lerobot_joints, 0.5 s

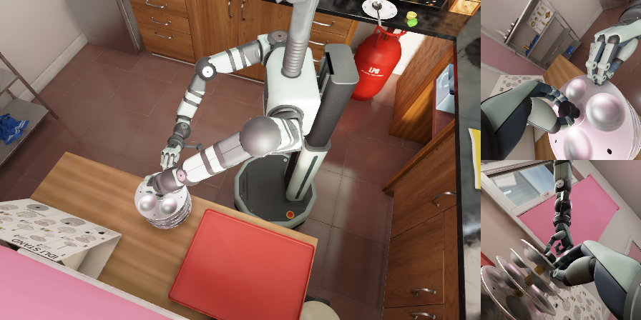R joints 89 -15 28 60 -66 14 -67, 479 263 141, 16 90 -41, 8 40 91, 0, tips 11 33 104, 17 45 105, 4 46 105, -8 36 47. L joints 162 31 -15 111 -5 -15 -47, 496 345 176, 1 0 -100, -95 32 -1, 25, tips 10 -21 104, 20 -58 105, 4 -59 105, -9 -35 48. Torso joints 676. Base. Camera 224 724 1049, 0 -49 -87, -100 0 0
{"right_j1.pos": 88.5, "right_j2.pos": -14.7, "right_j3.pos": 28.2, "right_j4.pos": 60.0, "right_j5.pos": -66.2, "right_j6.pos": 14.4, "right_j7.pos": -67.1, "right_grip.pos": 0, "right_thumb_x.pos": 11.0, "right_thumb_y.pos": 33.2, "right_thumb_z.pos": 103.9, "right_index_x.pos": 16.8, "right_index_y.pos": 44.6, "right_index_z.pos": 104.9, "right_middle_x.pos": 3.6, "right_middle_y.pos": 45.6, "right_middle_z.pos": 104.8, "right_ring_x.pos": -8.2, "right_ring_y.pos": 35.7, "right_ring_z.pos": 46.6, "left_j1.pos": 161.6, "left_j2.pos": 30.7, "left_j3.pos": -14.9, "left_j4.pos": 111.3, "left_j5.pos": -5.0, "left_j6.pos": -14.9, "left_j7.pos": -47.1, "left_grip.pos": 31, "left_thumb_x.pos": 9.6, "left_thumb_y.pos": -20.9, "left_thumb_z.pos": 103.9, "left_index_x.pos": 20.0, "left_index_y.pos": -58.1, "left_index_z.pos": 105.5, "left_middle_x.pos": 4.5, "left_middle_y.pos": -58.6, "left_middle_z.pos": 104.7, "left_ring_x.pos": -8.7, "left_ring_y.pos": -35.1, "left_ring_z.pos": 47.8, "t1.pos": 676.3, "forward.pos": 0.0, "left.pos": 0.0, "turn_left.pos": 0.0}

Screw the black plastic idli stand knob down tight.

{"right_j1.pos": 88.7, "right_j2.pos": -14.7, "right_j3.pos": 28.2, "right_j4.pos": 60.2, "right_j5.pos": -65.8, "right_j6.pos": 14.3, "right_j7.pos": -66.8, "right_grip.pos": 0, "right_thumb_x.pos": 14.9, "right_thumb_y.pos": 58.5, "right_thumb_z.pos": 90.9, "right_index_x.pos": 16.5, "right_index_y.pos": 31.8, "right_index_z.pos": 99.2, "right_middle_x.pos": 4.3, "right_middle_y.pos": 32.4, "right_middle_z.pos": 97.3, "right_ring_x.pos": -8.2, "right_ring_y.pos": 35.3, "right_ring_z.pos": 46.9, "left_j1.pos": 140.8, "left_j2.pos": 36.5, "left_j3.pos": -7.8, "left_j4.pos": 79.0, "left_j5.pos": -30.1, "left_j6.pos": -65.4, "left_j7.pos": -85.8, "left_grip.pos": 13, "left_thumb_x.pos": 15.5, "left_thumb_y.pos": -46.4, "left_thumb_z.pos": 94.9, "left_index_x.pos": 18.0, "left_index_y.pos": -44.3, "left_index_z.pos": 101.2, "left_middle_x.pos": 4.8, "left_middle_y.pos": -45.9, "left_middle_z.pos": 100.2, "left_ring_x.pos": -8.7, "left_ring_y.pos": -35.6, "left_ring_z.pos": 47.4, "t1.pos": 676.0, "forward.pos": 0.0, "left.pos": -0.1, "turn_left.pos": 0.0}
